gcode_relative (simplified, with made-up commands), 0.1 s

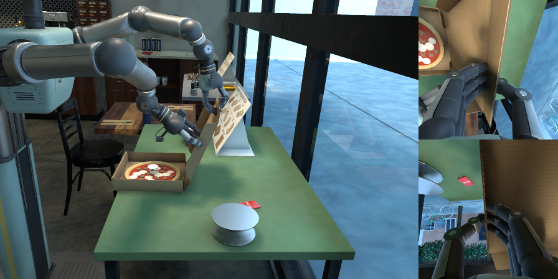R 625 -105 1010, 79 0 -62, 0 100 0, 0, tips 0 -12 144, 23 2 146, 0 2 146, -23 2 145. L 700 3 1105, 27 0 -96, 96 -4 27, 0, tips 0 9 143, 23 -8 146, 0 -8 146, -23 -8 146. Base. Camera 564 -1242 1459, 8 93 -36, 100 -7 4

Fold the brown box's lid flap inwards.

T1 G91 G1 X-0.1 Y0.3 Z0.2
T2 G91 G1 X-1.8 Y0.4 Z-0.7 A0.0 B-5.4 C0.0 S0.0
